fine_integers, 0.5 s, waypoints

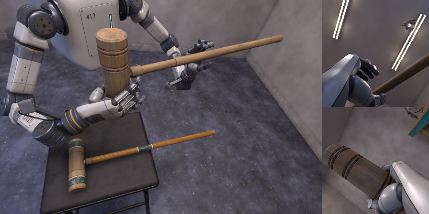R 393 -138 967, -29 90 32, 95 22 22, 35, tips 15 27 123, 20 94 126, 3 59 125, -12 74 122, -28 103 103. L 474 164 961, 75 -24 61, 59 -17 -79, 44, tips 15 -17 125, 21 -76 126, 4 -77 125, -13 -77 122, -28 -79 109. Camera 671 -355 1245, -38 56 -73, 75 66 12
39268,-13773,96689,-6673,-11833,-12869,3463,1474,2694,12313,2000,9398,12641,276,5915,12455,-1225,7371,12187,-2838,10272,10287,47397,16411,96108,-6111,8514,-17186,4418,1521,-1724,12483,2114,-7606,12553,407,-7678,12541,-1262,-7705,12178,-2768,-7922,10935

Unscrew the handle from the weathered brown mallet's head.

39212,-13732,96813,-6557,-11826,-12946,1947,1455,4367,11948,2192,8709,12745,408,4978,12113,-1225,7385,12190,-2836,10275,10285,48635,16013,96907,-6180,8453,-17229,4449,1533,-1728,12488,2110,-7538,12476,410,-7687,12462,-1265,-7685,12175,-2757,-7939,10939
